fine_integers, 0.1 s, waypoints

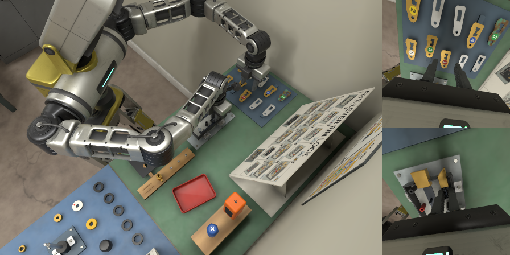R 430 102 26, 1 0 -100, 87 -50 1, 12. L 523 250 76, 0 0 -100, 89 -45 0, 41. Base. Camera 551 -396 896, -20 43 -88, 95 31 -6
42971,10181,2601,27133,15740,82,1160,52265,24967,7623,26720,16485,-51,4055,0,0,0

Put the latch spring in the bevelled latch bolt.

42980,10179,2605,27146,15761,81,1390,52273,24963,7622,26834,16326,-83,4055,-1,-2,-1
